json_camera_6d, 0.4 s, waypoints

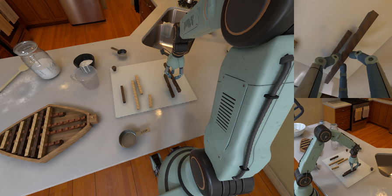R 148 -135 682, 1 51 86, 95 -26 14, 24, tips 0 -12 148, 21 13 147, -20 13 147. Base. Camera 596, 0 -52 -86
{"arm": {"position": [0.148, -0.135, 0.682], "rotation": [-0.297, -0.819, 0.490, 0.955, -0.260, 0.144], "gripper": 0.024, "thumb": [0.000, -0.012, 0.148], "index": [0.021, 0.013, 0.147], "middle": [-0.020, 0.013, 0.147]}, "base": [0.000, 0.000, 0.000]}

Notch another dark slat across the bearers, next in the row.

{"arm": {"position": [0.053, -0.104, 0.643], "rotation": [-0.650, -0.650, 0.395, 0.760, -0.572, 0.309], "gripper": 0.009, "thumb": [0.000, -0.001, 0.142], "index": [0.018, 0.005, 0.145], "middle": [-0.016, 0.004, 0.144]}, "base": [0.000, 0.000, 0.000]}
